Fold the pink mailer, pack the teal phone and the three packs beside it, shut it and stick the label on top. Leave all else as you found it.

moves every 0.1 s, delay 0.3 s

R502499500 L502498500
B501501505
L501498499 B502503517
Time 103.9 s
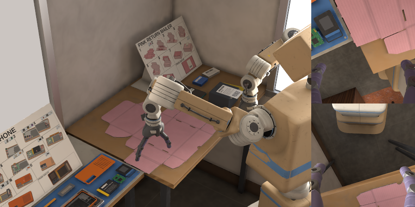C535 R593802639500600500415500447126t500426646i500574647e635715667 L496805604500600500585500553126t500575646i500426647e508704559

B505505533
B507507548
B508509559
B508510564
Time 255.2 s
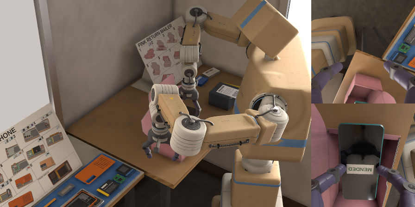C535 R532804664501600500585499448053t500462646i500531646e543710712 L504780568503598517401500517071t500544646i500456646e523707509

R498506498
R500500501500500501500
hold
hold
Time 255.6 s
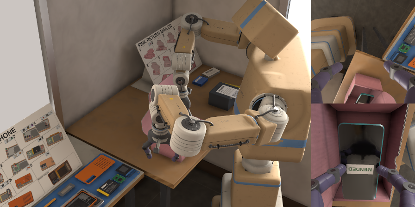C535 R524807654501600500583499444053t500462646i500531646e538713700 L504780568503598517401500517071t500544646i500456646e523707508

hold
R502499500
R503505500
R505515500
R505523500
R504527500
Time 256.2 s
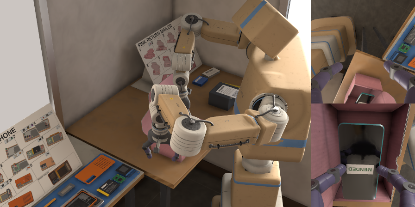C535 R524807654500600500583500444053t500462646i500531646e537713700 L504780568503598517401500517071t500544646i500456646e523707508

R503528500
R502527501
R501522501
R501514500
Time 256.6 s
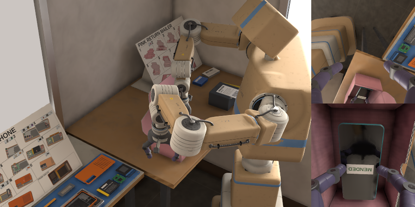C535 R526817654501600500583500444053t500462646i500531646e537720699 L504780568503598517401500517071t500544646i500456646e523707508

R501508500
R501502501
hold
hold
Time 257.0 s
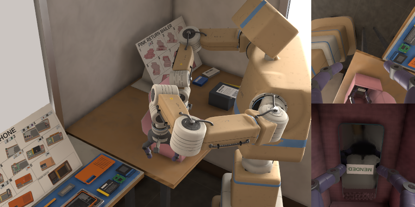C535 R526827654501600500583500444053t500462646i500531646e537728697 L504780568503598517401500517071t500544646i500456646e523707508

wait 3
R502499501
hold
hold
R501498501
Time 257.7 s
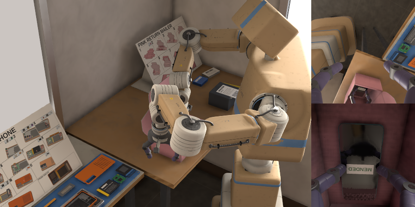C535 R526828654500600500583500444053t500462646i500531646e537728697 L504780568503598517401500517071t500544646i500456646e523707508

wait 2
Rt500510498i500484496
Rt500503500i500498499
Rt500499500i500507500
Rt500498500i500509500
Rt500497500i500509500
Rt500498500i500505500
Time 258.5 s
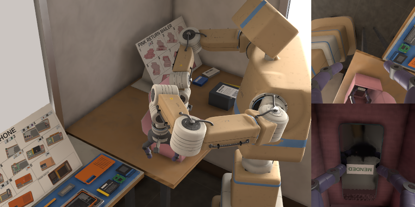C535 R526828655500600500583500444053t500462646i500531646e537728698 L504780568503598517401500517071t500544646i500456646e523707508

Ri500501500
R501497500
R501485500
R501470500e499477504
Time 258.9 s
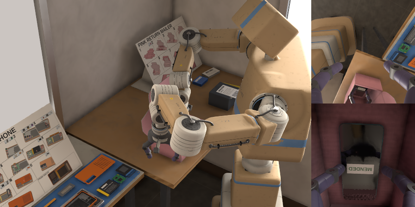C535 R526828654500600500583500444063t500460646i500540646e537728697 L504780568503598517401500517071t500544646i500456646e523707508

R502455500
R505445501
R512450509500503500500e507461511
R519462520500507499500e512465519
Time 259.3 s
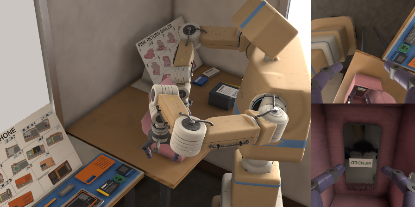C535 R526819654500600500583500444063t500460646i500539646e537723698 L504780568503598517401500517071t500544646i500456646e523707508

R523482537500513499500e519482536
R523501551500517499500e525500547
R523507558500518499500
R523508558500518499500
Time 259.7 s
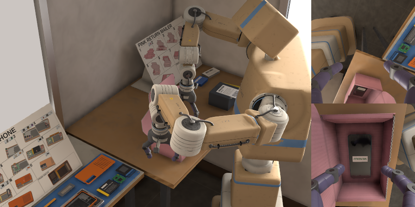C535 R531801660499600500579500438063t500460646i500539646e540707705 L504780568503598517401500517071t500544646i500456646e523707508

R524508558500518500500
R523508558501518500500
R522507557501518500500
R522507557501518500500
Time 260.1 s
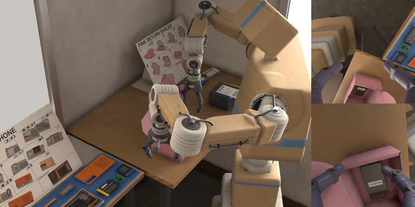C535 R541804685500600499559499419063t500460646i500539646e554708727 L504780568503598517401500517071t500544646i500456646e523707508

R524507557501518499500
R525507556501518499500
R528504554501518500500
R532500552501519500500
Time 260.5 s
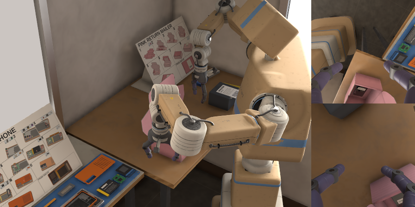C535 R551808711500600499534499406063t500460646i500539646e580714745 L504780568503598517401500517071t500544646i500456646e523707508

R537496546501519500500
R542493542501518500500
R546490540501519500500e553503491
R548488538501518500500e546489489
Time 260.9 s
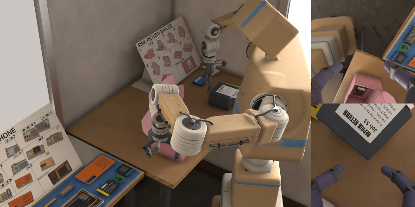C535 R564809735500600499507499400063t500460646i500539646e607720750 L504780569503598517401500517071t500544646i500456646e523707508

R549487538501518499500e539481487
R545490535501517500500e528478487
R536502529502514500500e515478492
R527515521502510499500e505485497
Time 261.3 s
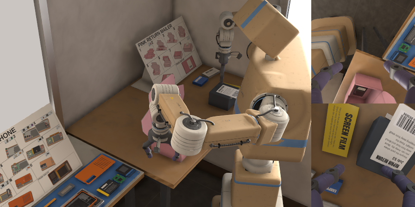C535 R584806753500600499479499402063t500460646i500539646e631722746 L504780569503598517401500517071t500544646i500456646e523707508

R515521511501505500500e497496501
R505519503500502500500
R501510499
R500502498
